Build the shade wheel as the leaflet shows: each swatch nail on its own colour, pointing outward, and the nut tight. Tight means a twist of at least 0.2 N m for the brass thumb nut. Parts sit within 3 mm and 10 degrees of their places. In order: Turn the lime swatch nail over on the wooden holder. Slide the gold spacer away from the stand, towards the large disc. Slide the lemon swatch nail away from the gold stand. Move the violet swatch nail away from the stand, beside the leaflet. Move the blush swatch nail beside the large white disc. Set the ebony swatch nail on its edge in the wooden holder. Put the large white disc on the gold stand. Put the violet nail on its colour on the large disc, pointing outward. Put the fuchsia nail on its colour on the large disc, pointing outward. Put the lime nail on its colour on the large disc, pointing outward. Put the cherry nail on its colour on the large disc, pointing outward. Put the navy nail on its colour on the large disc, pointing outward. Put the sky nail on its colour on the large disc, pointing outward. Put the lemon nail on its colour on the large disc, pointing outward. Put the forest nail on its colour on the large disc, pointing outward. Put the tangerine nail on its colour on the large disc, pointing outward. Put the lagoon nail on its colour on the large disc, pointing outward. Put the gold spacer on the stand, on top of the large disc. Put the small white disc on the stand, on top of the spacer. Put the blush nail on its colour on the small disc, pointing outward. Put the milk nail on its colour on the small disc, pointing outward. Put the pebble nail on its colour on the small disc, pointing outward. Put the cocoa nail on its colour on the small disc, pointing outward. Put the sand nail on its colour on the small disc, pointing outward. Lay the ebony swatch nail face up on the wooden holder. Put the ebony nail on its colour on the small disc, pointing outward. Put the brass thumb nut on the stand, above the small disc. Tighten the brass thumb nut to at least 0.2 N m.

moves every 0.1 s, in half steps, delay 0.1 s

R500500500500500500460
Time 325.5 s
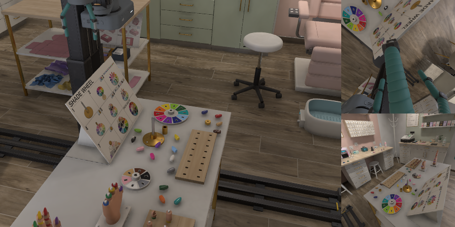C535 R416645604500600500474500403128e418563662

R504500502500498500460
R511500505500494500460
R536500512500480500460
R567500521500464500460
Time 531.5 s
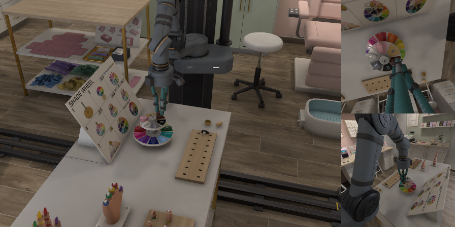C535 R495712567500600500475500597019e503608616

hold
hold
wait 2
R502504501
R502508501
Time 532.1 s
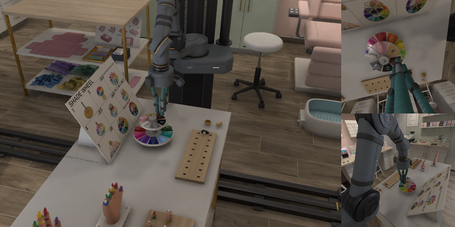C535 R495713567500600500474500597019e503608616

R500512500
R500512500
R499512502
R499514502
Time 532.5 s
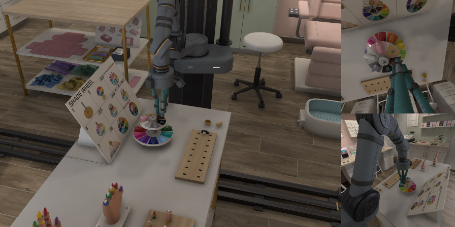C535 R495714567500600499474501597019e503608616

R499502497500500500500
R498500499
hold
hold
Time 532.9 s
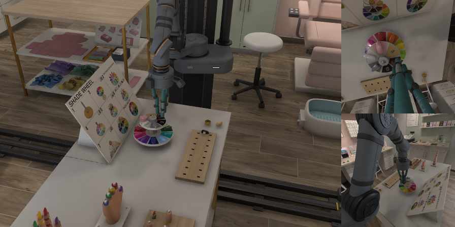C535 R495714567500600499474501597019e503608616

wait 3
R500502500
R500504500502500501500
R500506500
R500508500
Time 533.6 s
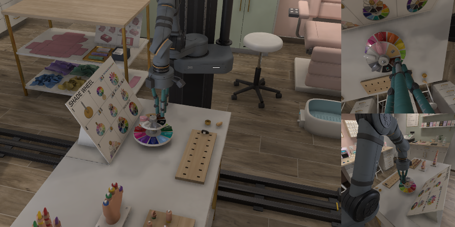C535 R495714567500600500474500597019e503608615

R499510502500500500500
R499512502
R499500497
hold
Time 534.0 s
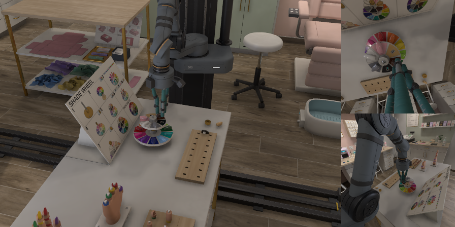C535 R495714567500600499473501596019e503608616

hold
hold
hold
R498502499
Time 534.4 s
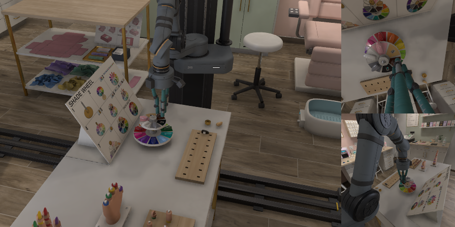C535 R495714567500600500474500596019e503608615

R498504499
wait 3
R500504500
R499504497
hold
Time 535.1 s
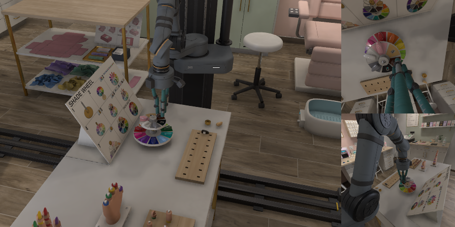C535 R495714567500600500474500596019e503608615

hold
R496506498
hold
R497504501
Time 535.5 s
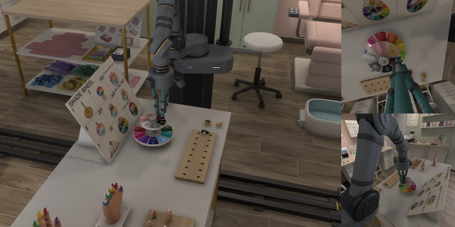C535 R495714567500600500474500596019e503609615

hold
R500504500
R502504501
hold
R503506499
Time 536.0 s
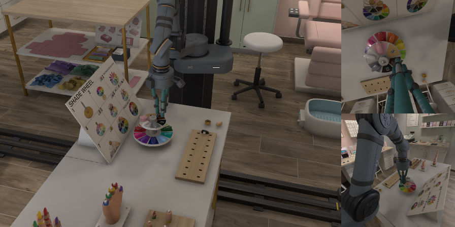C535 R495714567500600500474500596019e503608616

R503504497
hold
R502506496
R502506494
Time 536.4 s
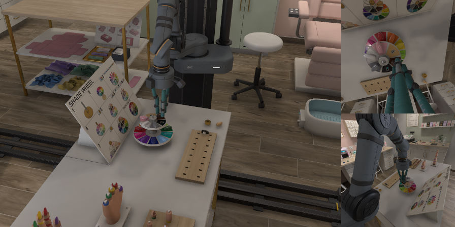C535 R495714567500600500474500597019e503608615

R500504494
R498504495
hold
R495504496
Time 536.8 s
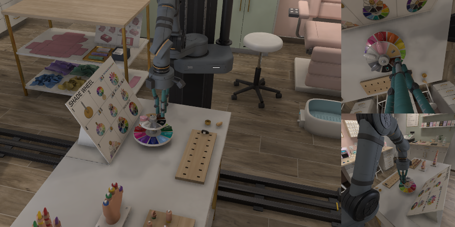C535 R495714566500600501474500597019e503609615

R493504495
R493504497
R492504499
R491504501
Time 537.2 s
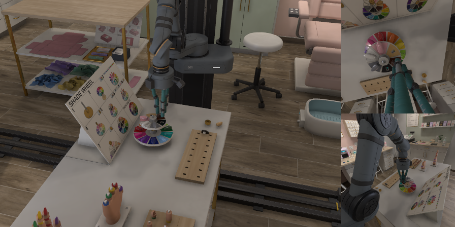C535 R495714567501600500473500596019e503609615

hold
R493504501
R492504503
R494506504
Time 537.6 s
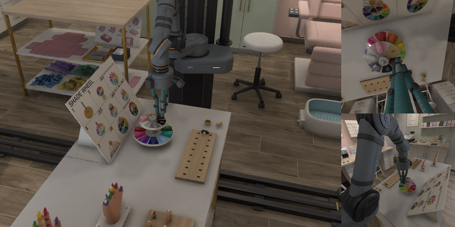C535 R495714567501600500473501596019e502608616

R497504503
R498504504
R500506504
hold
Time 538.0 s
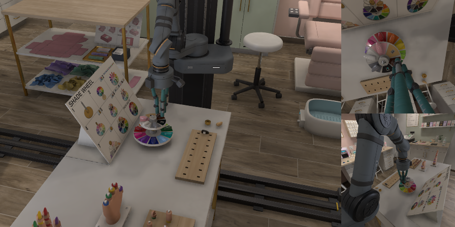C535 R495714567500600499473501596019e503608616

R503504503
R506504502
R506506502
R508506501
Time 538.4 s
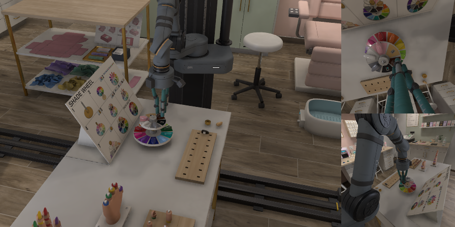C535 R495714567500600499474501596019e503608616

hold
R507506499
R508504497
R508506497
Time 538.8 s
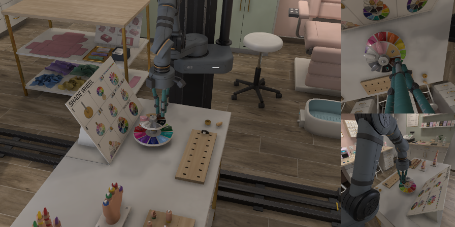C535 R495714567499600500474500597019e504608615

R506506496
R505504493
hold
R500506494
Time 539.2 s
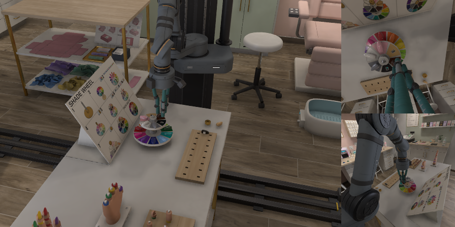C535 R496714566500600500474500597019e504609615

R498506495
R496504494
R493504495
R497502497
